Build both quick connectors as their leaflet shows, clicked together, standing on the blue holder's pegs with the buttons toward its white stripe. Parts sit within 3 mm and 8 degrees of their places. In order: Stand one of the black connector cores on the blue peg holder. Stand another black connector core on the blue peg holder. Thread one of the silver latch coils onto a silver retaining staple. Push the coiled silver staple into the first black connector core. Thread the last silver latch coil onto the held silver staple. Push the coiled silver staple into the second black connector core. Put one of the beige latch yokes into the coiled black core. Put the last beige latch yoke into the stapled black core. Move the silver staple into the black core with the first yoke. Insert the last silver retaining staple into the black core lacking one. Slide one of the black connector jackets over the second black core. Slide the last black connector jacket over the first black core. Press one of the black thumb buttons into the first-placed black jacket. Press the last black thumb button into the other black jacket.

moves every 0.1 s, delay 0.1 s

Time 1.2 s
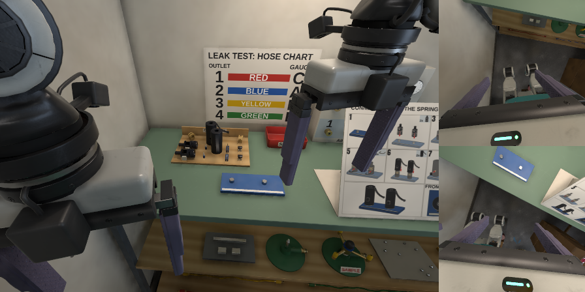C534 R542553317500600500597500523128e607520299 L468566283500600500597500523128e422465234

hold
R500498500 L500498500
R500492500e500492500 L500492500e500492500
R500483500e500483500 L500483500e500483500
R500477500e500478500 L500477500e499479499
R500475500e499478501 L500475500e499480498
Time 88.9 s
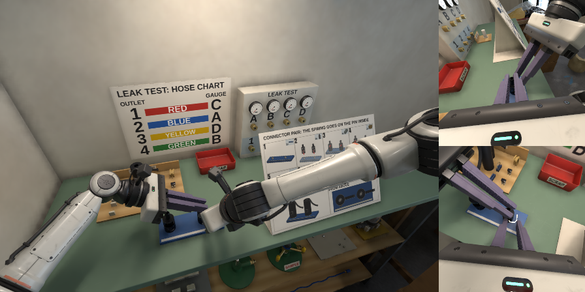C535 R493630351469582547584501554025e581540317 L489621354583551522526500403012e413592267

R499500500500503500500
R499500499500503500500
R500500499500503500500
R500500499500503500500e496498501
R499500499500502500500
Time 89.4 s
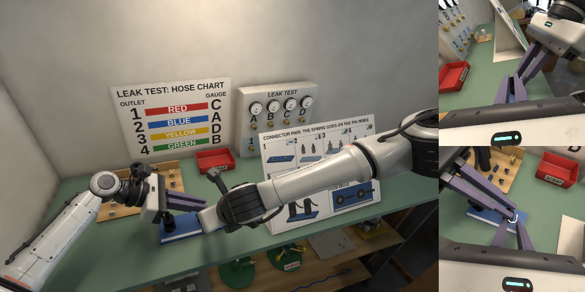C535 R492630351472582549587501549025e579541318 L489621354583551522526500403012e413592267

R499500500500502500500
R500500500500503500500
R500500500500503500500
R499500499500503500500
R499500499500503500500
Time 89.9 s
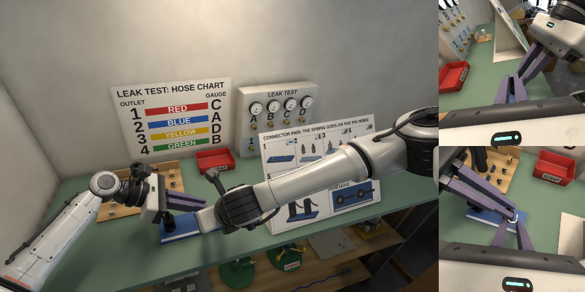C535 R492630351474582551590501544025e576541318 L489621354583552522526500403012e413592267

R500500500500503500500
R500500500500503500500
R500500499500503500500
R499500499500503500500
R499500500500502500500
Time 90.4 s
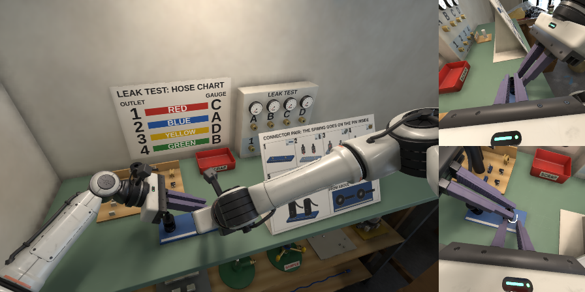C535 R492630350477582552592501539025e575542319 L489621354583551522526500403012e413592267

R500500500
hold
R501500500500499500500
hold
R500500501500499500500
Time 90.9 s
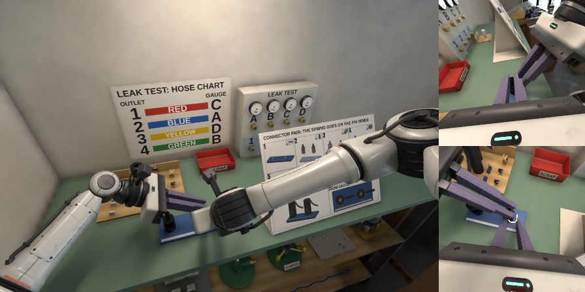C535 R492630350478582552592501538025e575542319 L489621354583551522526500403012e413592267

R500500501500498500500
hold
R500500500500498500500
hold
R501500500500498500500
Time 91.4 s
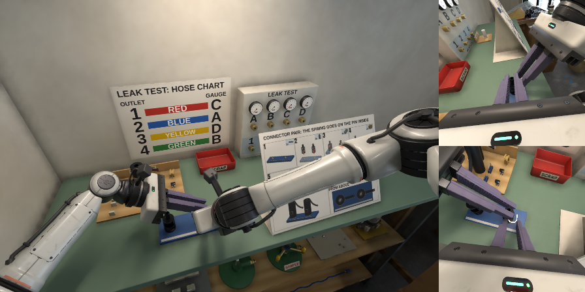C535 R492630350476582551591501541025e575542318 L489621354583551522526500403012e413592267

R501500500500498500500
R500500500500498500500
R500500500500498500500
R501500501500498500500
R501500501500498500500
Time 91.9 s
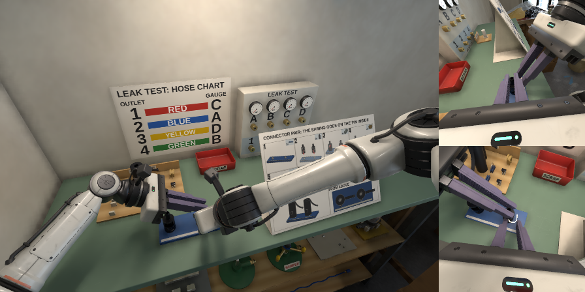C535 R492630350474582550590501545025e577541318 L489621354583551522526500403012e413592267

R500500500500498500500
R500500500500498500500
R500500500500498500500
hold
hold
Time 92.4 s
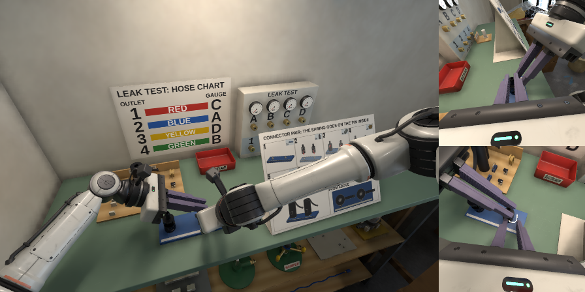C535 R492630351472582549588501548025e578541318 L489621354583551522526500403012e413592267

hold
hold
hold
R500500500500501500500
R500500500500502500500
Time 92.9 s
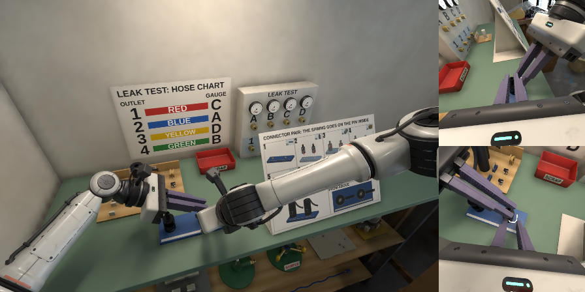C535 R492630351472582549588501548025e578541318 L489621354583551522526500403012e413592267

R499500499500503500500
R499500499500503500500
R499500499500503500500
R500500500500503500500
R500500500500503500500
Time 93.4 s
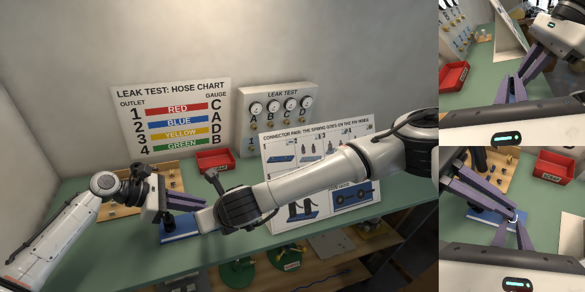C535 R492630350475582551590501543025e577542318 L489621354583551522526500403012e413592267

R500500499500503500500
hold
R500500500500499500500
hold
R500500501500499500500
